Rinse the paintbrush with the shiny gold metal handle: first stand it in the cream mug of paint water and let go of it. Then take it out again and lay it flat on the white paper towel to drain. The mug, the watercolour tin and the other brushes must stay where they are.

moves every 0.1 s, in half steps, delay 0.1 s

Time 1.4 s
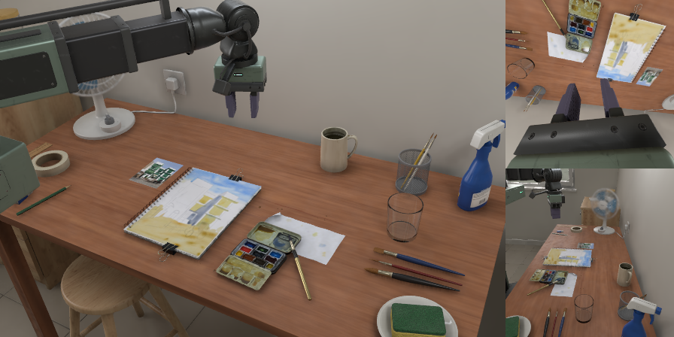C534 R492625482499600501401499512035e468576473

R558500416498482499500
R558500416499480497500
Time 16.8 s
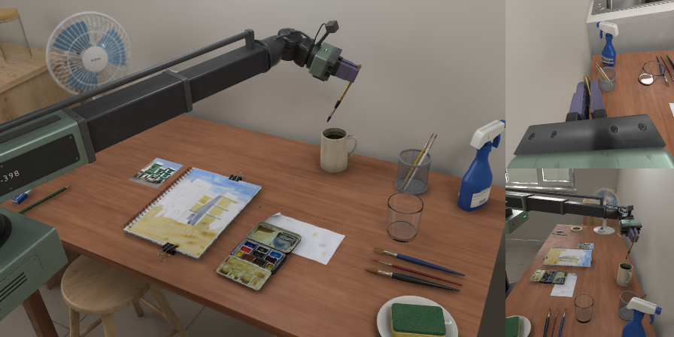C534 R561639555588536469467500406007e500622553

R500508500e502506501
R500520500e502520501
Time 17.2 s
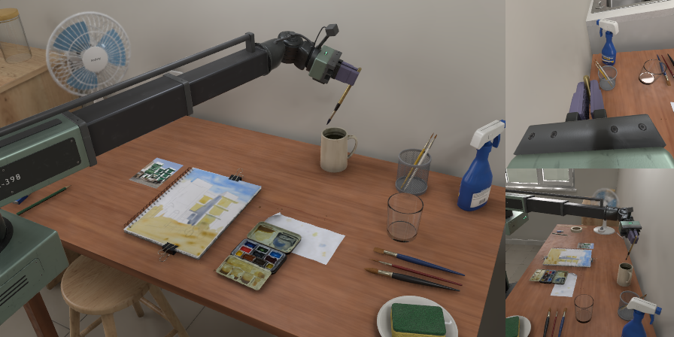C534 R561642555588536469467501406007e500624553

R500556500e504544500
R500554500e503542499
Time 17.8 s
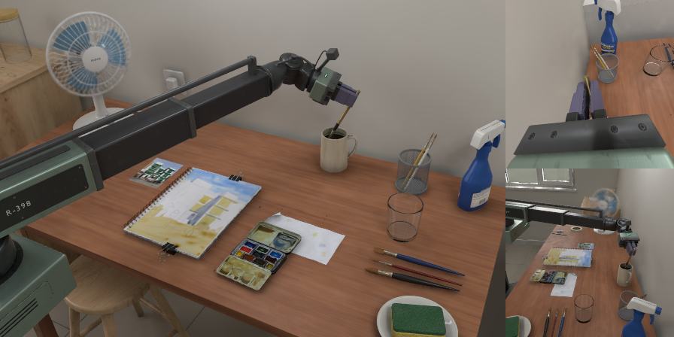C534 R561659555587538470467500406007e500641553

R500548500e502542501
R500550500e502542501
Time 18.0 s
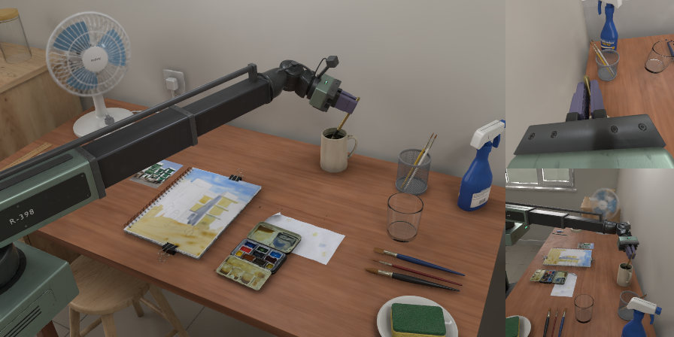C534 R561663555587538470467501406007e500643553

R500544500e502542501
R500534500e499540502
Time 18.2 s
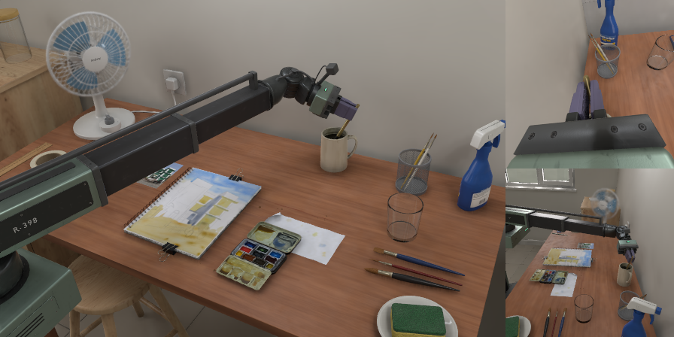C534 R561668555588538470467500406007e500648553

R500518500e499524502
hold
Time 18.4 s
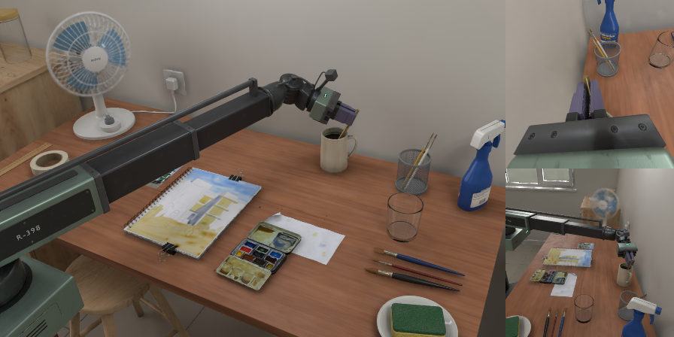C534 R561672555588536469467500406007e500654553

hold
hold
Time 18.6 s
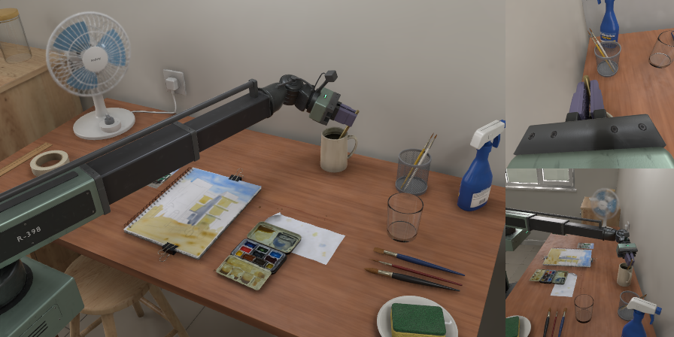C534 R561671555588536469467501406007e500654553

hold
R500500500500500500540
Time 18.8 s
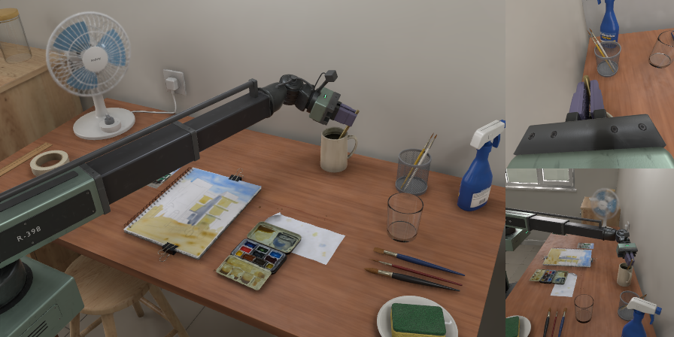C534 R561671555588536469467501406007e500654553

R500500500500500500540
R500500500500500500540
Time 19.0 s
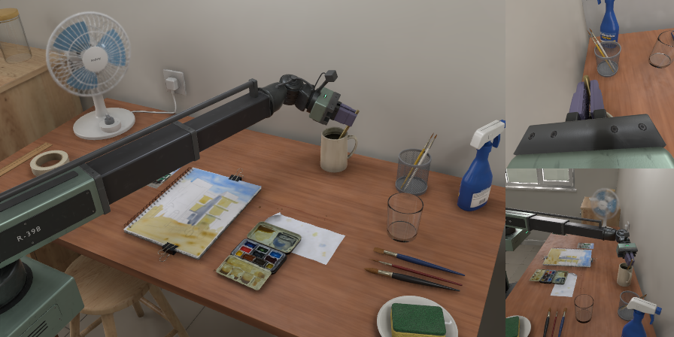C534 R561671555588536469467500406007e500654553

R500500500500500500540
R500500500500500500529
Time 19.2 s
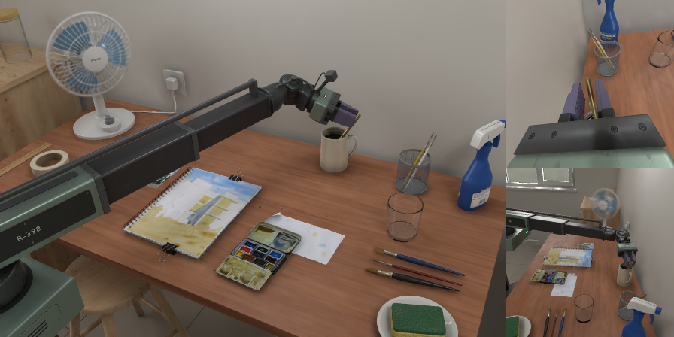C534 R561671555588536469467501406035e500654553

hold
hold
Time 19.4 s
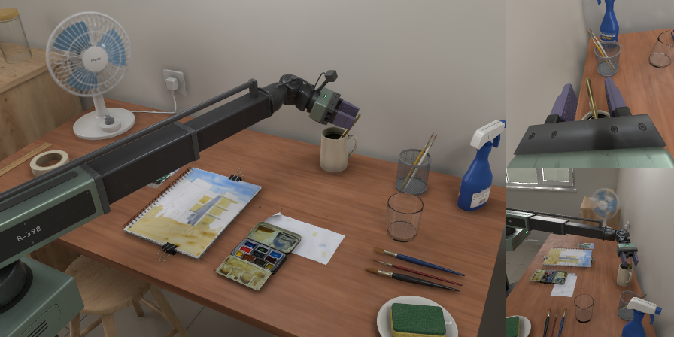C534 R561671555588536469467501406047e500654553

hold
hold
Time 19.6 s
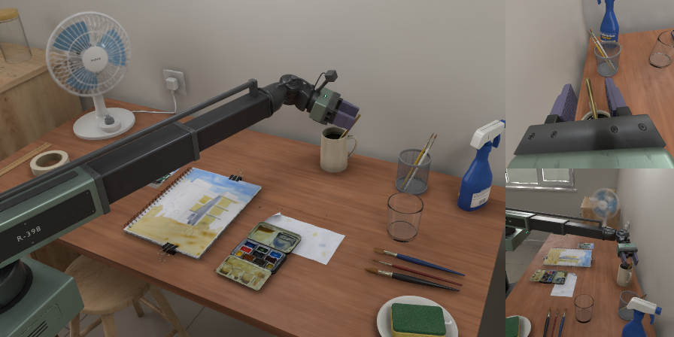C534 R561671555588536469467501406050e500654553

hold
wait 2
R486500504
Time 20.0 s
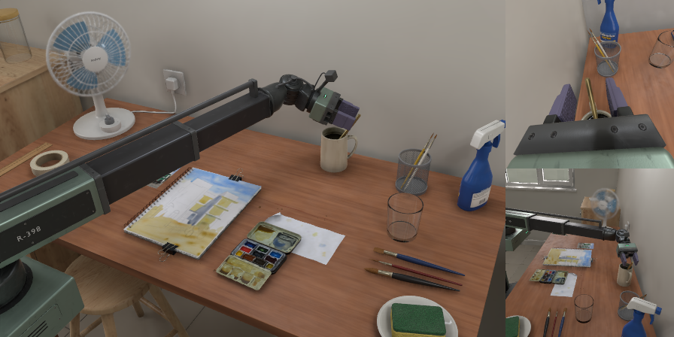C534 R561671555588536469467501406050e500654553

R472500510
R463500514
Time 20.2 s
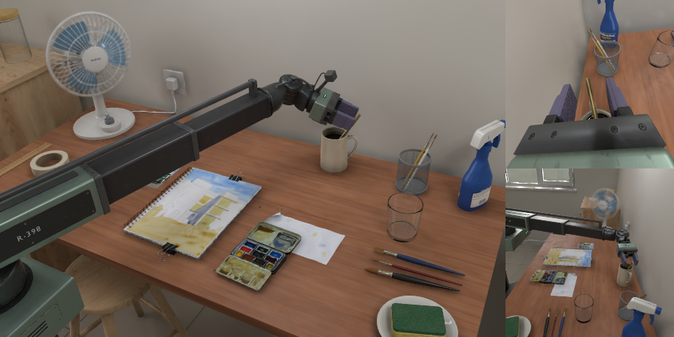C534 R559671556588536469467500406050e497654554

R463502514
R468500512
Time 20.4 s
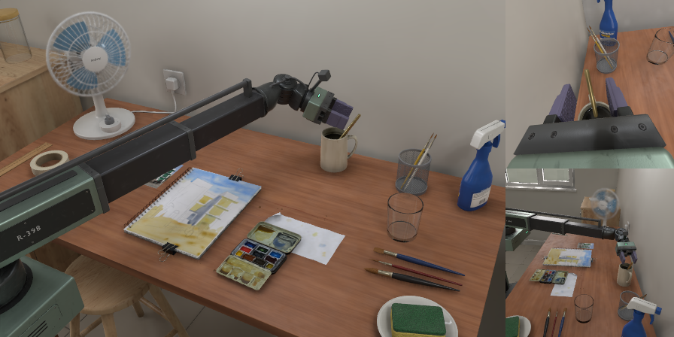C534 R555671558588536469467500406050e493654555

R477500508
R488502505
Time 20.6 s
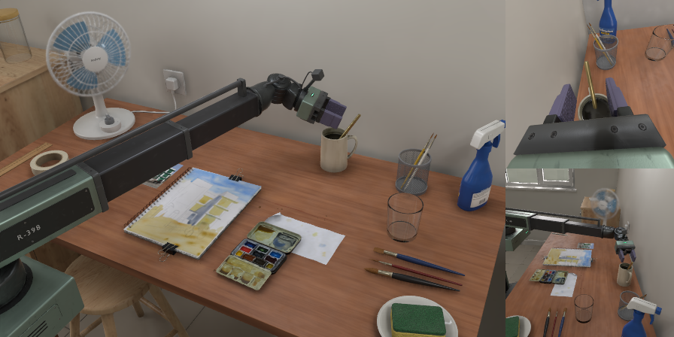C534 R551671559588536469467501406050e490654556

hold
hold
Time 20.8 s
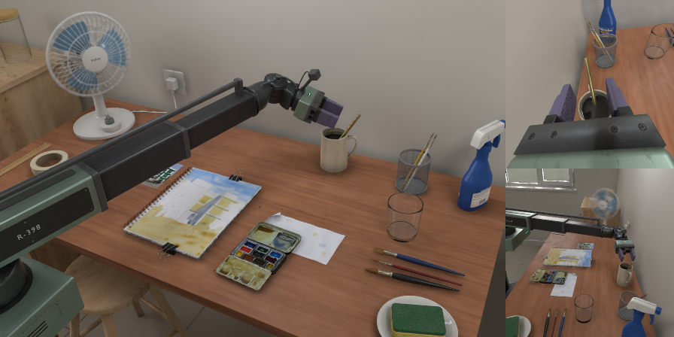C534 R550671559588536469467501406050e490654556

R512508495500500504496
R523516492501500510500
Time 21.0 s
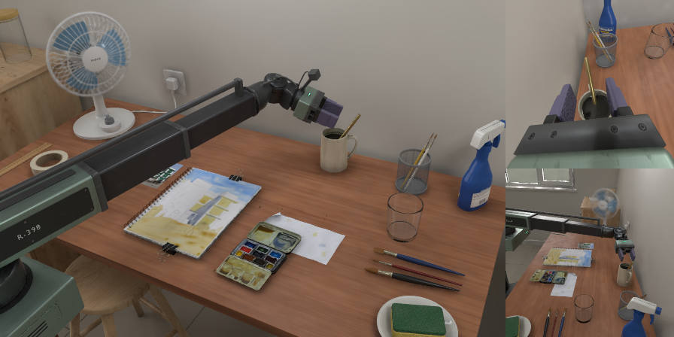C534 R551672559588537469467500406050e491654556

R531522490502500513496
R535522487504500514496
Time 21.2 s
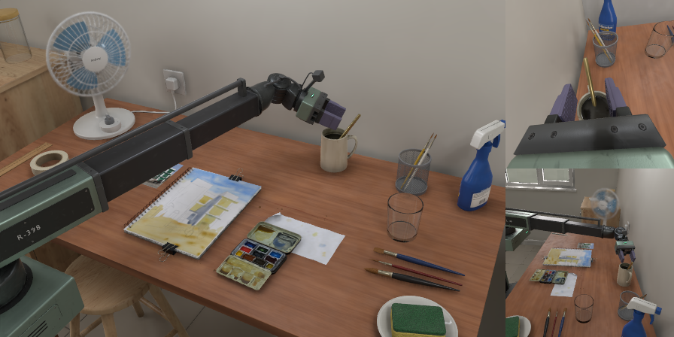C534 R554674558586541470467499406046e495654555

R531520490505500512500
R519514495504500509496
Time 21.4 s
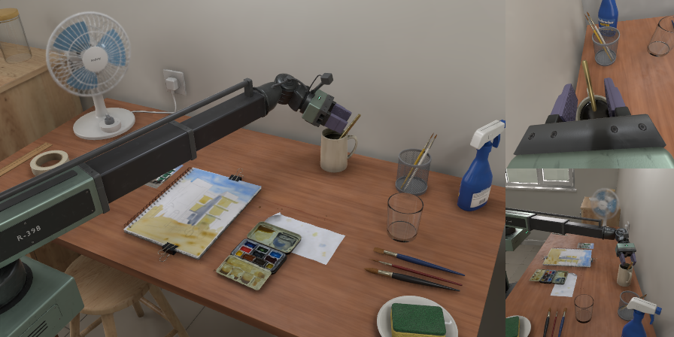C534 R558676557584546470467499406044e499654554

R511508497502500505496
hold
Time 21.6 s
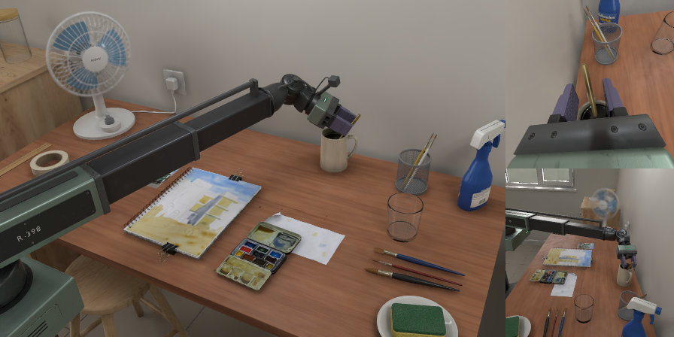C534 R559677556583548471467500406042e500654553

R500500500500500500497
hold
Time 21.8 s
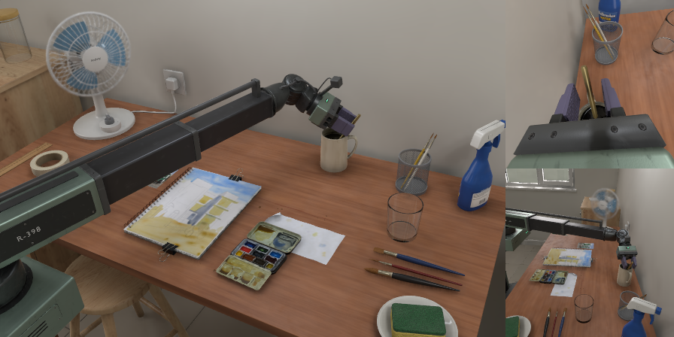C534 R560678556582549471467499406035e501654553

hold
hold
R500500500500500500496
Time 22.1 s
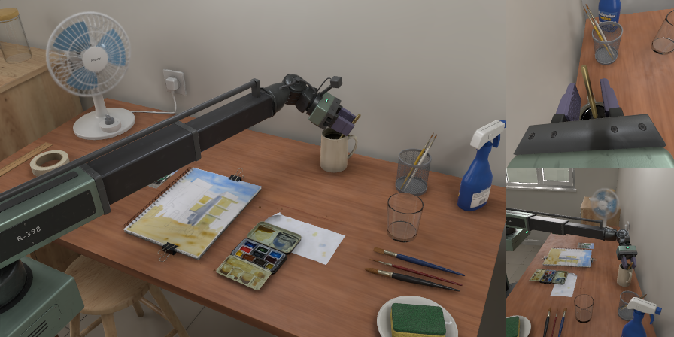C534 R560677556582549471467499406035e501654553

hold
R500500500500500500496
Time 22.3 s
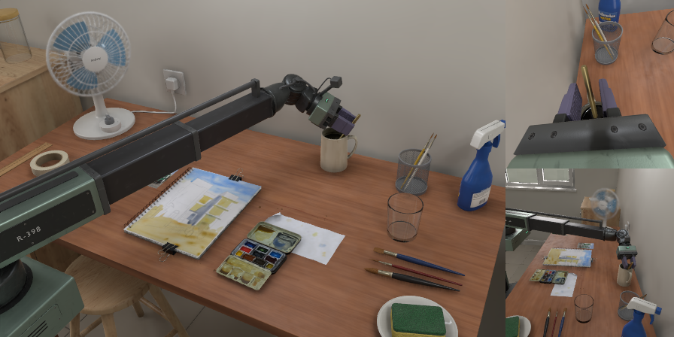C534 R560677556582549471467499406031e501654553

hold
R500500500500500500496
